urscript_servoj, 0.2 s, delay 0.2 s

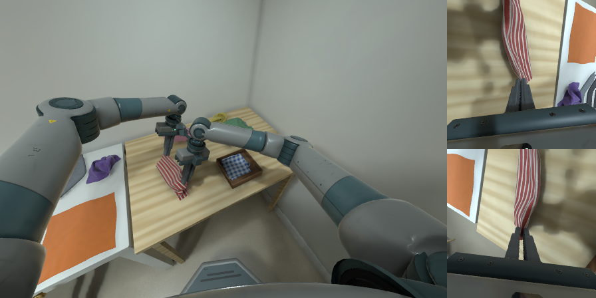R joints 64 12 -74 96 82 -83 47, 502 118 87, -22 36 -90, 47 -77 -43, 9. L joints 89 18 -110 66 -87 95 -100, 675 223 87, -22 36 -90, -48 77 43, 2. Torso joints 736. Base. Camera 137 -9 661, 68 -8 -73, -11 -99 0
servoj([1.1134, 0.2038, -1.2998, 1.6722, 1.4298, -1.4458, 0.8230]) # right
rq_move(237) # right
servoj([1.5531, 0.3129, -1.9283, 1.1594, -1.5223, 1.6623, -1.7495]) # left
rq_move(251) # left
set_torso([0.736])
set_base([0.000, 0.000, 0.0000])

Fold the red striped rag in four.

servoj([1.0710, 0.2627, -1.3060, 1.6259, 1.4181, -1.4156, 0.7114]) # right
rq_move(242) # right
servoj([1.4820, 0.1908, -1.9312, 0.9616, -1.5410, 1.6328, -1.8108]) # left
rq_move(249) # left
set_base([0.000, 0.000, -0.0004])
